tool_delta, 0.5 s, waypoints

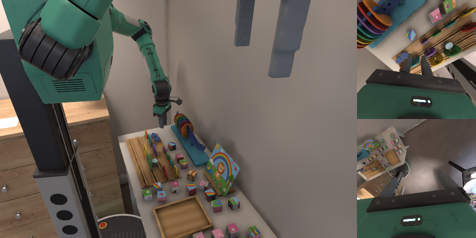R 95 89 309, 0 100 0, 11 0 -99, 110. L -93 717 1137, 0 100 0, -42 0 -91, 25. Base. Camera 889, -1 52 86, 100 2 0

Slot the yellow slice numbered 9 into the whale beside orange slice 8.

R500500500500500500500 L444582530500500568499 B500500500
